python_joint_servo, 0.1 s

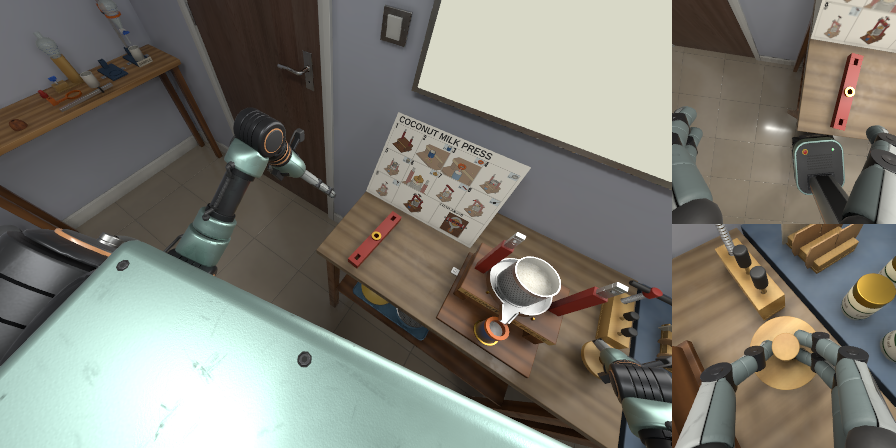R joints -17 42 91 5 -50 154, 436 -578 77, 46 -46 -76, -71 -71 0, 20, tips 0 -18 146, 12 19 146, -12 19 147. L joints 10 24 120 28 -104 97, 502 299 263, 37 -7 -93, -12 -99 2, 126, tips 0 95 132, 12 -94 134, -12 -94 134. Torso joints 831. Base. Camera 115 27 798, 48 21 -85, 41 -91 0
right.servo_j([-0.294, 0.741, 1.587, 0.087, -0.868, 2.693])
right.gripper.move(0.020)
right.move_thumb(0.000, -0.018, 0.146)
right.move_index(0.012, 0.019, 0.146)
right.move_middle(-0.012, 0.019, 0.147)
left.servo_j([0.167, 0.415, 2.087, 0.487, -1.819, 1.688])
left.gripper.move(0.126)
left.move_thumb(0.000, 0.095, 0.132)
left.move_index(0.012, -0.094, 0.134)
left.move_middle(-0.012, -0.094, 0.134)
torso.move(0.831)
base.move(0.000, 0.000, 0.000)

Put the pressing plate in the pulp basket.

right.servo_j([-0.339, 0.787, 1.702, 0.117, -0.933, 2.716])
right.gripper.move(0.005)
right.move_thumb(0.000, -0.001, 0.139)
right.move_index(0.012, 0.007, 0.142)
right.move_middle(-0.012, 0.004, 0.141)
left.servo_j([0.166, 0.417, 2.088, 0.489, -1.818, 1.689])
left.move_thumb(0.000, 0.096, 0.132)
left.move_index(0.012, -0.094, 0.133)
left.move_middle(-0.012, -0.094, 0.133)
